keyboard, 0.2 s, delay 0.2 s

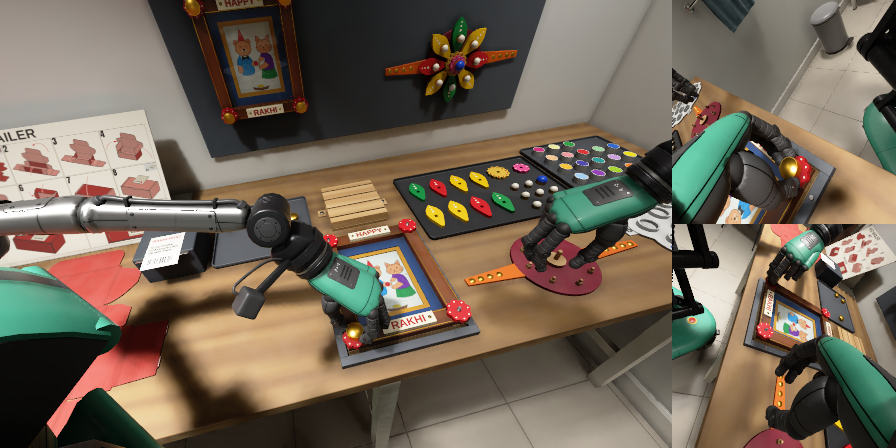R 313 361 288, 0 100 0, -99 0 10, 35, tips 15 22 124, 24 72 125, 7 72 125, -10 40 66, -21 39 60. L -1 422 223, 1 100 0, -95 1 31, 19, tips 15 -28 124, 24 -62 126, 6 -62 125, -10 -42 58, -21 -41 53. Base. Head 30 35. Camera 483, -5 67 74, 100 7 0

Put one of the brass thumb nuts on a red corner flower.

L> f1 e17 x15 ring 0 -1 -2
